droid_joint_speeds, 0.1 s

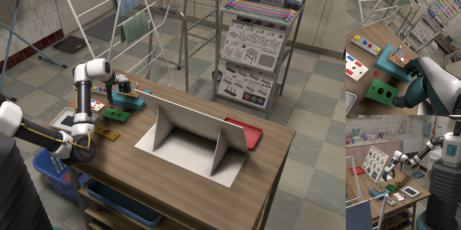R joints 18 33 111 21 -91 25, 496 -397 118, -1 1 -100, 95 -30 -1, 68, tips 15 5 124, 21 88 125, 4 88 125, -12 89 122, -27 89 109. Torso joints 360. Base. Camera -614 -804 993, 75 11 -65, 14 -99 -1

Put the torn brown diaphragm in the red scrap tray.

[0.90, -0.37, -1.05, -0.17, 0.11, -0.65, 0.29, 0.000, 0.000, 0.000, 0.000, 0.000, 0.000, 0.000, 0.000, 0.000, 0.000, 0.000, 0.000, 0.000, 0.000, 0.000, 0.000, 0.000, 0.000, 0.00]
